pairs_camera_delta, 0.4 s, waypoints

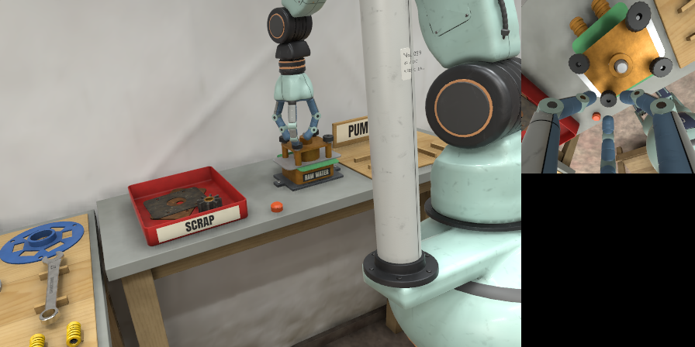R 86 -89 938, 9 92 38, 75 18 -64, 38, tips 0 -27 147, 24 13 147, -23 14 146. Base. Camera 408, -9 -92 -38

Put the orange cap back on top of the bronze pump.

position x=-22 y=-5 z=-35 rotation rx=-2.5 ry=-22.4 rz=-9.1 thumb thumb_x=+0 thumb_y=-1 thumb_z=+0 index index_x=+1 index_y=+0 index_z=+0 middle middle_x=+0 middle_y=+0 middle_z=+0 | base forward=+0 left=+0 turn_left=+0.0
